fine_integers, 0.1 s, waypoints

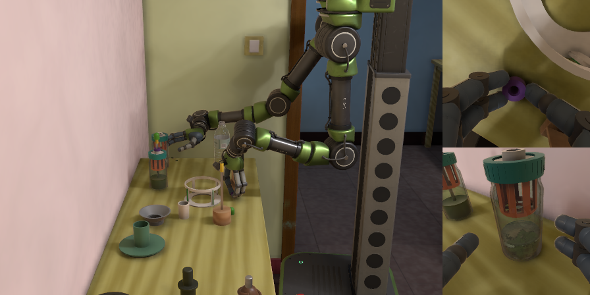R 685 -28 76, 60 77 -21, 79 -62 0, 75, tips 0 -46 145, 12 45 147, -12 46 146. L 405 266 22, -4 4 -100, 67 -74 -6, 14, tips 0 16 145, 12 -15 146, -12 -15 146. Camera 205 2053 823, 13 -93 -33, -99 -14 0
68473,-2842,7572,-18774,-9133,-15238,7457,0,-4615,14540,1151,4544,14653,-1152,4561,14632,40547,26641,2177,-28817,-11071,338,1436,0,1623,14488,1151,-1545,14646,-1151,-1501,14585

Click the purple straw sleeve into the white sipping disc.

68405,-2832,7597,-18770,-9129,-15234,7585,0,-4605,14541,1152,4622,14579,-1152,4593,14568,40546,26662,2214,-28832,-10926,345,0,0,1129,14303,1152,-964,14466,-1152,-1198,14495
